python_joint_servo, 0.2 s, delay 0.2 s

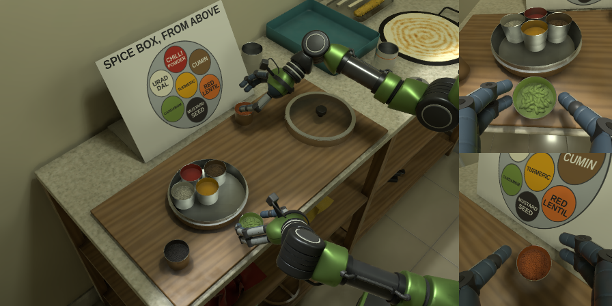R joints 5 22 79 54 -81 40, 743 -145 103, 76 24 -60, 39 -91 13, 62, tips 0 -40 146, 12 39 146, -12 39 147. L joints 13 -8 111 53 -87 41, 544 189 62, 75 -17 -64, -32 -94 -12, 59, tips 0 39 145, 12 -38 147, -12 -37 147. Torso joints 649. Camera 304 726 990, 32 -57 -76, -87 -48 -1
right.servo_j([0.081, 0.384, 1.385, 0.938, -1.406, 0.697])
right.gripper.move(0.062)
right.move_thumb(0.000, -0.040, 0.146)
right.move_index(0.012, 0.039, 0.146)
right.move_middle(-0.012, 0.039, 0.147)
left.servo_j([0.227, -0.145, 1.944, 0.929, -1.511, 0.720])
left.gripper.move(0.059)
left.move_thumb(0.000, 0.039, 0.145)
left.move_index(0.012, -0.038, 0.147)
left.move_middle(-0.012, -0.037, 0.147)
torso.move(0.649)

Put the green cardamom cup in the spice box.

right.move_index(0.012, 0.039, 0.147)
left.servo_j([0.226, -0.143, 1.963, 0.928, -1.523, 0.738])
left.gripper.move(0.049)
left.move_thumb(0.000, 0.033, 0.144)
left.move_index(0.012, -0.033, 0.147)
left.move_middle(-0.012, -0.032, 0.146)
